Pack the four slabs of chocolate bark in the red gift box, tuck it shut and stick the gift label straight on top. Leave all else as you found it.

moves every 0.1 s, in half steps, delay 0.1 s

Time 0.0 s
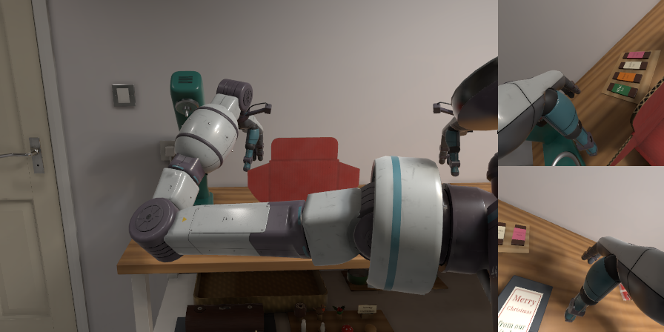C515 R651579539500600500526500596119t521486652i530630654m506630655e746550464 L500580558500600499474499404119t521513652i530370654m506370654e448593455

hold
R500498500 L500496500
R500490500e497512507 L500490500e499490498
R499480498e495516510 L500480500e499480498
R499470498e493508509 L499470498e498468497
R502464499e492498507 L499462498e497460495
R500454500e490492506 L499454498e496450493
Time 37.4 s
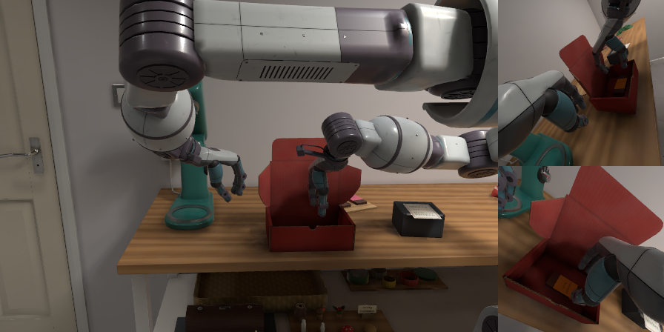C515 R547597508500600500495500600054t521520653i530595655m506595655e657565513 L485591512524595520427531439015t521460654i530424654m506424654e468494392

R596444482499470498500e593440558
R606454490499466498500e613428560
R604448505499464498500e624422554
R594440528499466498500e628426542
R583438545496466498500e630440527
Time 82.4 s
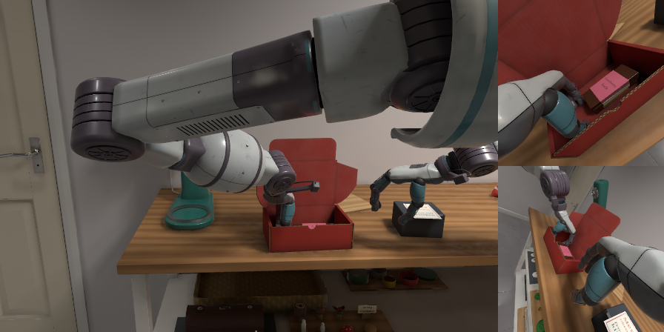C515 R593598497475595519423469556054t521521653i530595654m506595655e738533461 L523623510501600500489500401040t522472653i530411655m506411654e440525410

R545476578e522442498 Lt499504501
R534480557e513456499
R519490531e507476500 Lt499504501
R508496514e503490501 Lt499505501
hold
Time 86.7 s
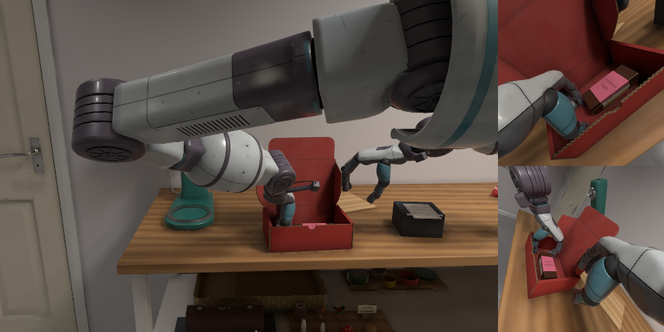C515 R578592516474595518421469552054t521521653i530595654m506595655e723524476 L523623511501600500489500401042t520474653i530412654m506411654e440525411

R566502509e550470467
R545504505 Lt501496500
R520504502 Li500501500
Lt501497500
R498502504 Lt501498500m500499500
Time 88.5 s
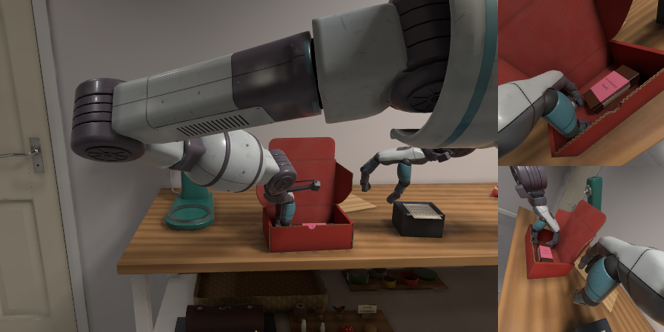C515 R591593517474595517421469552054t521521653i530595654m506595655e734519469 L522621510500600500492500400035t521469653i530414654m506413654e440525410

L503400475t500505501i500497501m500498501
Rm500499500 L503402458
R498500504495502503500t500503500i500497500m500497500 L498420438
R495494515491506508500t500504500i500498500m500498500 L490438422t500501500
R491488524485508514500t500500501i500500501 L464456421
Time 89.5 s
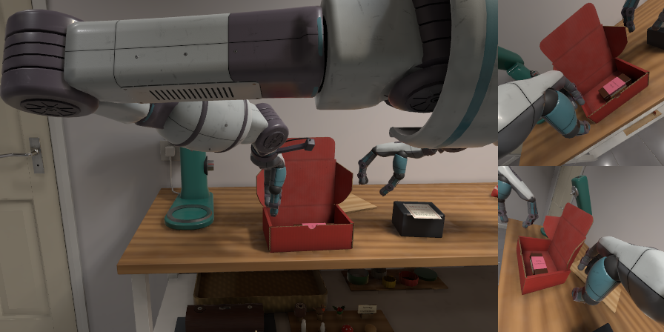C515 R588589522466593509428468561047t522525653i530592655m506592655e733519469 L513592490500600501494501400042t521473653i530411655m506411655e433503384

R501502502m500501500
hold
R499498498 L499500498
R499498498498500501500 L495500496
R500498500497502502500 L486500492499500498500
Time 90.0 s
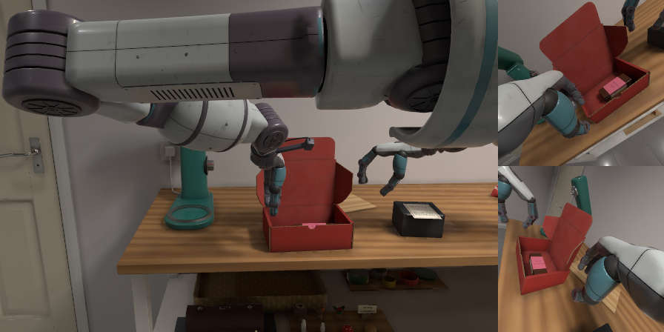C515 R588589522465593509428467561048t521524653i530592654m506592655e734518469 L513591490500600501494501400042t521473653i530411655m506411655e433503384

R497492511489506509500 L456494489499504491500
R491484524483512518500 L420486487501508483500
R488480531479512520500 L409480492503510477500
R489486528480512517500 L421484501503510475500
R490484527483510515500 L436486510503510475500
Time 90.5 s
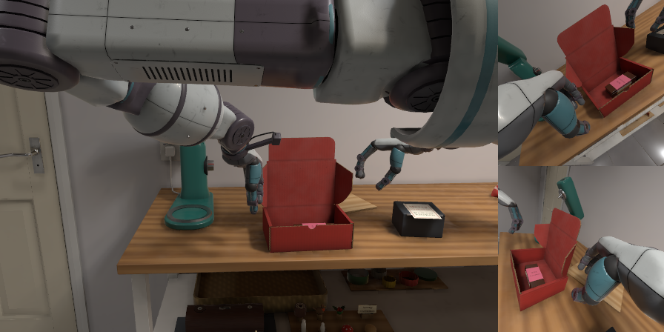C515 R586585526456590500436468570048t521524653i530592654m506592655e733519470 L499588488512599501488502401042t521473653i530411655m506411655e433493371

R492488526485510514500 L447488520504510476500
R492488526486510515500 L458488530504508479500e500502496
R493488523486510515500 L465488535504508479500t500499500m500501500e498520504
R493486523484510516500 L476486549504510476500t500502500i500497500m500497500
R492486526482512516500 L486486569504512472500t500503500
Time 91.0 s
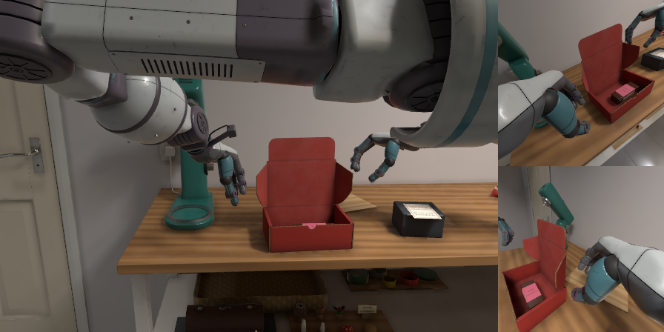C515 R584581532444583493446471579048t521524653i530592654m506592655e731519471 L488585494531595502481509402042t521473653i530411655m506411655e433490367

R490486527483510515500 L499486592505514469500
R493490523487508513500 L506486604504514467500
R495494515492506510500 L508484607505514469500
R499498505 L510482602505514469500
R500500500 L510484587505512474500
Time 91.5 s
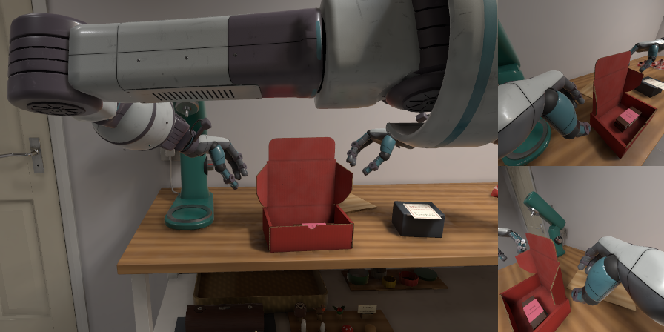C515 R581578537435575487455476586048t521524653i530592654m506592655e730520472 L489580518556583500472519406048t521476653i530408655m506408655e433503386

L507490566504508479500
L503496540502504487500
L501498518
hold
hold
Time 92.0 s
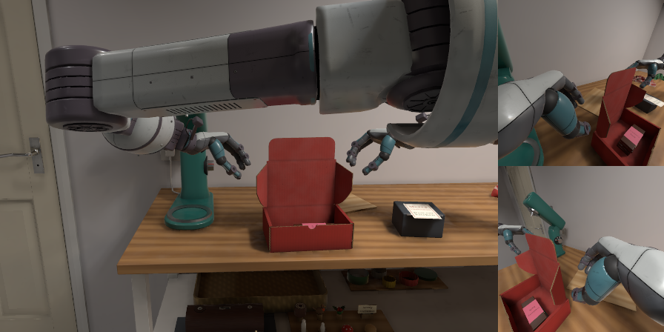C515 R581578537435575488456476586048t521524653i530592654m506592655e730521472 L491578530566575498470524408048t521476653i530408655m506408655e436512401

hold
hold
hold
R501500497
R501500497
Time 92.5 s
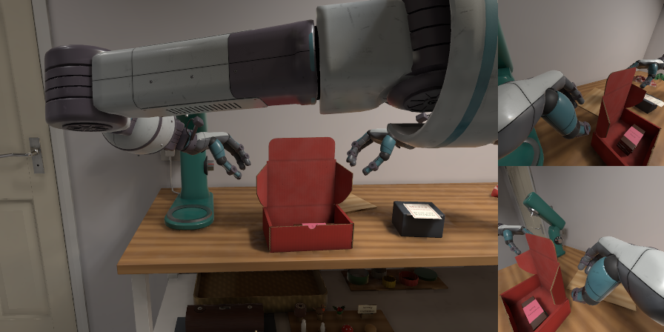C515 R581578537435575488456476586048t521524653i530592654m506592655e730521472 L491578530566575498470524408048t521476653i530408655m506408655e436512401

hold
hold
hold
R476502498 L524502502
R453502496503500501500e469532514 L547502504503500501500
R443502490e465540516 L558502503
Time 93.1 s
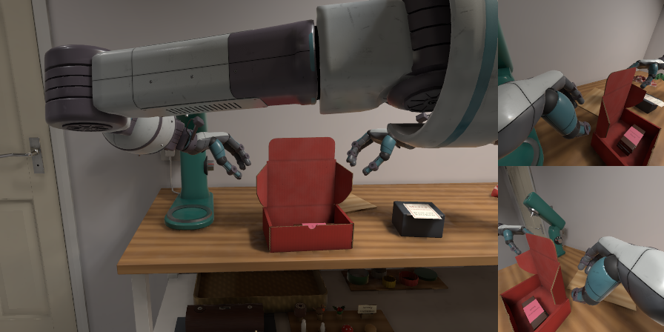C515 R580578537435575488456476586048t521524653i530592654m506592655e729522472 L492578530566575498470524408048t521476653i530408655m506408655e436512401

R452500489 L547500497
R466500486 L533500489
R478500483 L523498484502500499500
R481500481502500499500 L522498482
R478502478 L527502483
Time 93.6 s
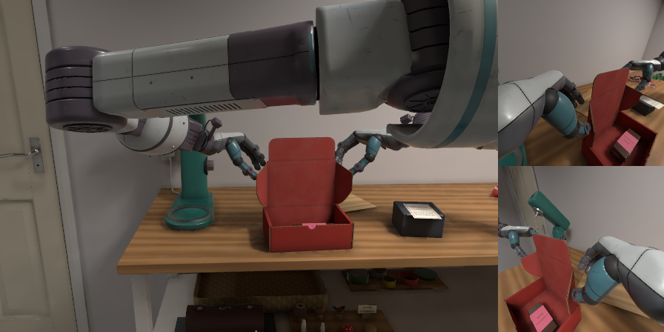C515 R569578534435575489456475586048t521524653i530592654m506592655e723530475 L503578529566575499470525408048t521476653i530408655m506408655e436512401

R472500484 L531502489
R470502490 L531502493
R471502494 L530500496
R476502491503500501500 L527502495503500501500
R486510473510500501500 L519508477510500501500
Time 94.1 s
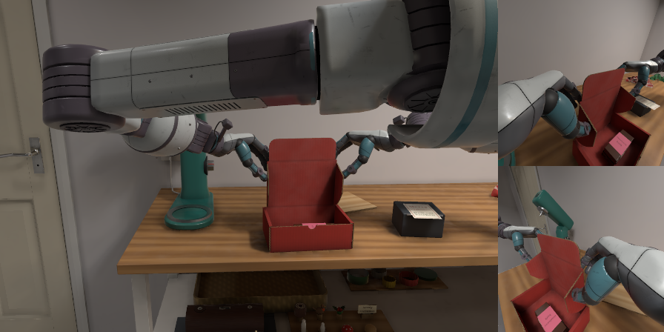C515 R563578530435575489455474586048t521524653i530592654m506592655e719535476 L511578526566575499470526408048t521476653i530408655m506408655e435512400

R496518455518500503500 L510516459519500500500
R501516460517500501500 L504514460517500501500t502500500
R502508476513502502500 L503508475510500501500t502500499
R499504491t501500500 L501504490507500500500i500500499
R499512491503500501500 L500510493504500500500
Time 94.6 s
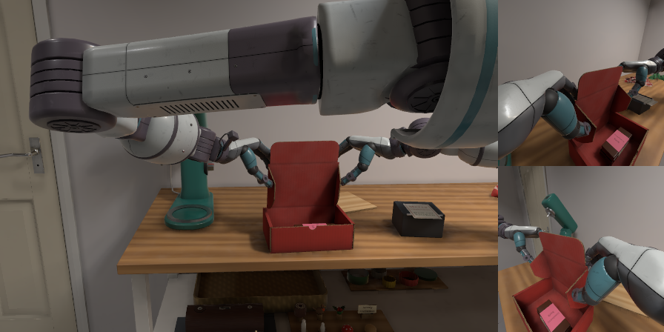C515 R561580523434576498456464582049t521523653i530593654m506592655e719547470 L513580520565576508469535412049t521477653i530408655m506408655e434510394

R500508493504500500500 L500508493504500500500
R501508490505500501500 L502506492504500500500
R500508488505500501500i500499500 L505508490504500500500
R500506488505500501500 L505508490504500500500t500498500m500502499
R498506489504500500500i500498500 L504506491504500500500t500495500i500503500m500503499
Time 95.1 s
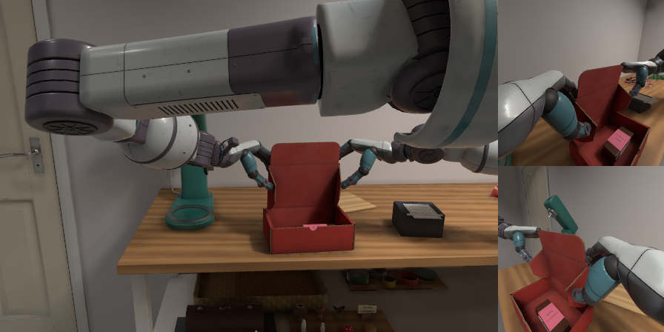C515 R562582521434575500456461581049t521523653i530593654m506592655e720552467 L514582518565575511469539413049t522477652i530408654m506408655e434511391

R498508489504500500500 L501506490505500501500
R498506489505500501500t501501500 L501506490505500501500
R500510488507500500500i500498500e502514487 L505508490507502500500m500501500
R500512488507500500500e502514487 L505510490507502500500t500499500e503532482
R500512488507500500500e502518485 L503512489507500500500t500500501i500501500e503534477
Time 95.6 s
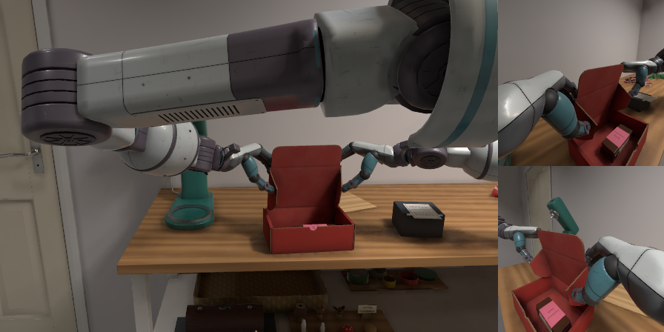C515 R562584518434575504456457579049t521524653i530593655m506592655e720556464 L514584515565575514469543415044t522474653i530409654m506411654e434515388

R500514488505500501500i500498500e501526483 L500514488507500500500t500501500e503530477
R500512488507500500500e501526483 L502512487507500500500e502526480
R500512488507500500500i500498500e501524483 L503510489507500500500t500501500e503522482
R499512487507500500500e500524481 L503512489507500500500e503522482
R501518483510500501500e499536471 L502518485510500501500e507536473
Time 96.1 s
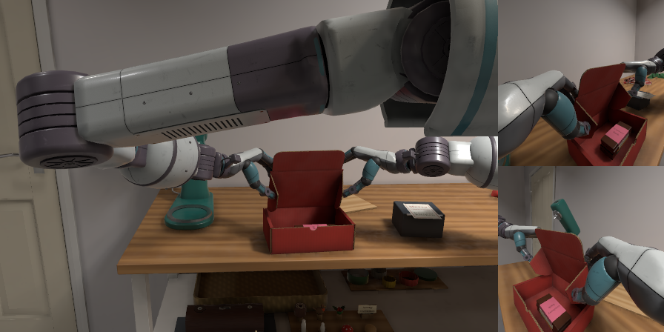C515 R562587515433574509456451576048t522524653i530592655m506592655e721562459 L514587512564574520469549418045t521475653i530409654m506411654e435523381

R502532476517500501500e499558452 L503530477516500500500i499500500m500499500e515566456
R505544469522500501500i500497500 L500542472522500501500e525594441
R510546473523500503500 L493542474523500500500e534604435
R515538482520500502500 L486534480519500500500i501500500e536594443
R515530491514500501500 L486526488514500501500e532572460
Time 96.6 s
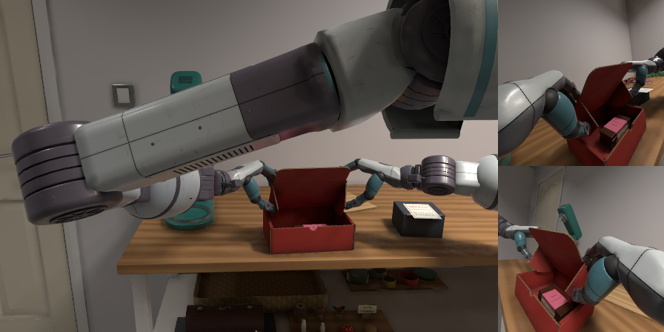C515 R563594510433571519457441568048t522524653i530593655m506592655e721574448 L514594507563571530468559426046t521476653i529409654m506411654e439539371

R512520497510500501500t500500501i500496499 L488516496510500501500m500497500e523548477
R507510500 Le512522488
L498504501
Ri500496499 Lt500501500i500499500
hold
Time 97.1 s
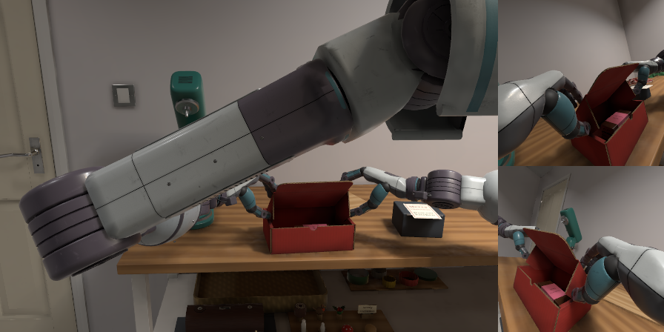C515 R566597509432569525457435563049t521523654i530592655m506592655e722579441 L511597506563569536468565431047t521476653i530409654m506408654e445550365

R508496498499500498500t500501499
R525480494498500497500
R531458498491504493500t500498499i499499500m500502500
R520434509484512489500t500494500i499504500m500505500 L502500499
R504418519476518484500t500490500i500510501m500509500
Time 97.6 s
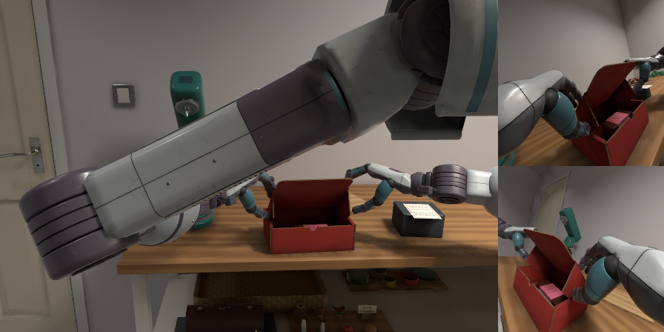C515 R569594509434571524457438565047t521524653i530590654m506593655e726574443 L511598506563569535468565431049t521476653i530407654m506408654e444550365

R495414522473520479500t500489500i500513500m500511500e483408599
R491414524472520477500t500488500i500513500m500511500e470404602 Li500501500
R488412523472518477500t500488500i500513500m500511500e458406600 Li499502500
R471422513473508479500t500488500i500512500m500511500e444412592
R441444498476492479500t500489500i500511500m500511500
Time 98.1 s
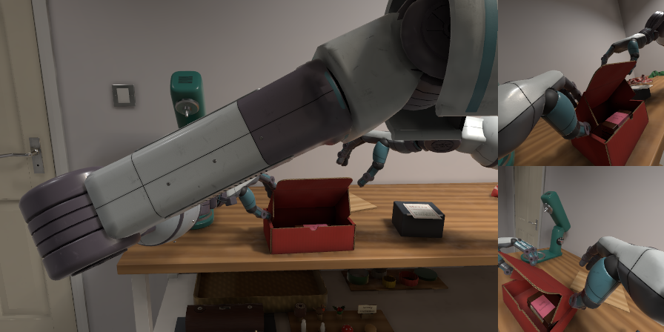C515 R569573514450585516461461584079t521508653i529607655m506608655e721553465 L511598506563569535468565431049t521476653i530406655m506408654e444550365

R416470485482476485500t500490500i500509500m500510500 Li500503500
R404492476487466489500t500494500m500506500
R406506472490464495500e430470547
R412508471492464498500e433474540 Li500504500
R427516472493470500500e446486526 L493496497
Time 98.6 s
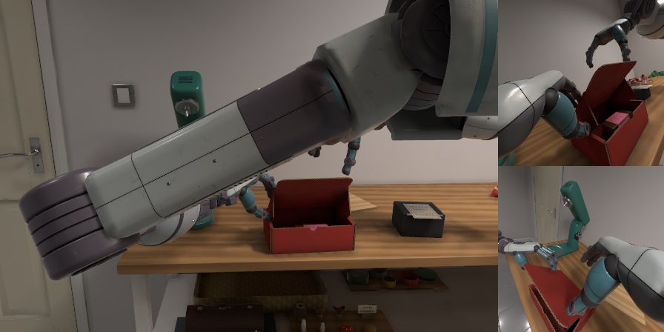C515 R550567509461592494441480578105t521495653i530621655m506621655e702539482 L511598506563569535468565431049t521476653i530406655m506408654e444550365

R449524470496476500500e462502514 L480486491499502503500e497492488
R468532470497484502500e479512501 L476482498498506508500t500503500i500500499m500496500e494486501
R485536472497490502500e492522495 L486486520495516515500t500507500i500493499m500493500e485476542
R492526479497494502500e497518495 L500486542494522520500t500510500i500488500m500490500e483470576
R498518492t501500500e500514496 L503492547492524521500t500511500i500487500m500489500e485474584
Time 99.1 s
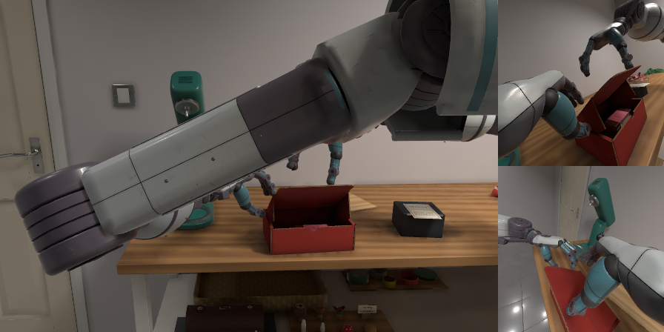C515 R538573501464591482427484566105t521495653i530621655m506621655e693539486 L508595506561573531461562432053t521479653i530407654m506404654e443547367

Re501506497 L504494545494522520500t500512500i500487500m500489500e494486576
R500500500 L502492543495520519500t500509500m500492500e503500571
L503492540495520519500i500495500e510514571
L506494541494522520500e517524574
R500502500 L511500545492524521500e527534584
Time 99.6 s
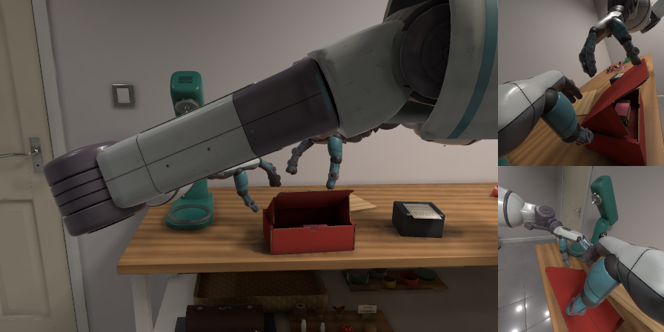C515 R538575499464591481426484566105t521496653i530621655m506621655e693540485 L508594517552584516438549439083t521494653i530390654m506390654e442546387

Rt501499500 L515500552493526523500e535538593
L522508552492528526500e539532600
L530518545492528526500e539522600
L539522542492528526500
L543528537492528526500
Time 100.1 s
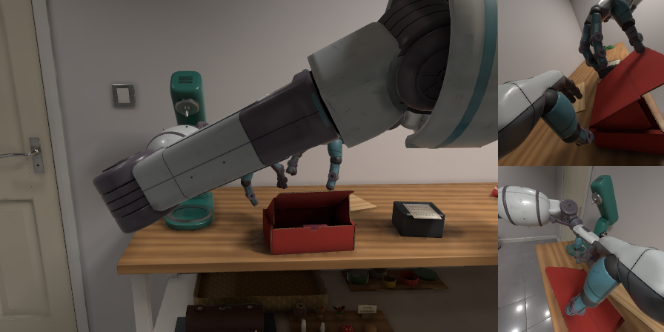C515 R538575499464591481426485566105t522495653i530621655m506621655e693541485 L512597528536593499417531453084t521495653i530390654m506390654e451554410

Rt499500500 L548538534492526526500
L548538529494526525500
L545534520496522521500
L537530508496518516500
L531528493496514512500
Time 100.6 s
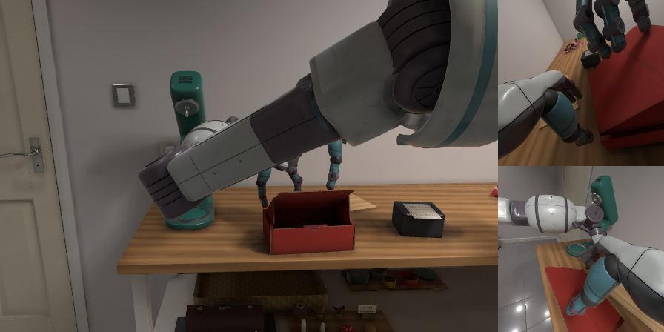C515 R538575500463591481426484566105t522495653i530621655m506621655e693540485 L523605536514598487404510473085t521494653i530390654m506390654e463557432

L527526483496510509500
Rt499499499 L525524480498508508500
L524522481500508507500
L513514487
L504504495
